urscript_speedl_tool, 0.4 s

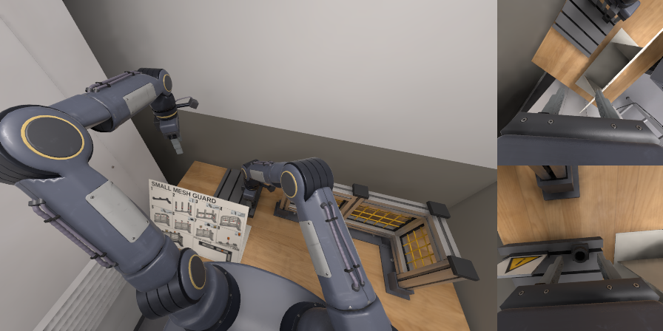R 15 755 445, 0 100 0, -29 0 -96, 65. L -253 437 486, 0 100 0, 28 0 -96, 60. Base. Camera 837, 0 75 66, 100 0 0

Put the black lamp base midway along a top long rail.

speedl(in_tool([0.001, 0.000, 0.079, 0.00, 0.00, 0.00]), a=5) # right
rq_move(104) # right
speedl(in_tool([0.000, 0.000, 0.000, 0.00, 0.00, 0.00]), a=5) # left
rq_move(116) # left
set_base([0.000, 0.000, 0.000])
